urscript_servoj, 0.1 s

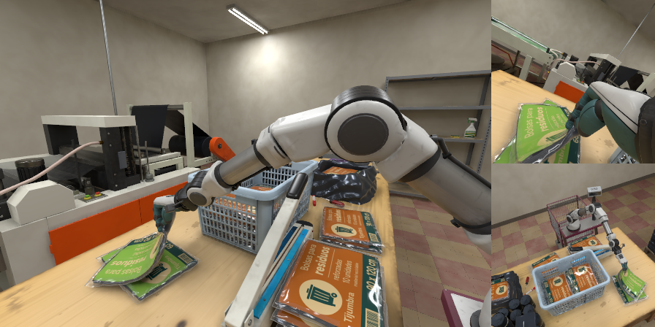R joints -24 48 -22 78 -10 1 38, 1107 37 171, 35 7 -93, 93 -16 34, 0, tips 9 53 115, 19 34 118, 5 67 123, -12 69 121. Camera 563 427 514, 50 -84 -23, -86 -51 -1
servoj([-0.4187, 0.8375, -0.3896, 1.3640, -0.1720, 0.0097, 0.6652])
rq_move(255)
set_thumb([0.009, 0.053, 0.115])
set_index([0.019, 0.034, 0.118])
set_middle([0.005, 0.067, 0.123])
set_ring([-0.012, 0.069, 0.121])

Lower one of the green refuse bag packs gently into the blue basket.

servoj([-0.4126, 0.7986, -0.3797, 1.3349, -0.1837, 0.0702, 0.6454])
rq_move(254)
set_thumb([0.018, 0.067, 0.108])
set_index([0.018, 0.025, 0.112])
set_middle([0.005, 0.065, 0.122])
set_ring([-0.012, 0.065, 0.120])
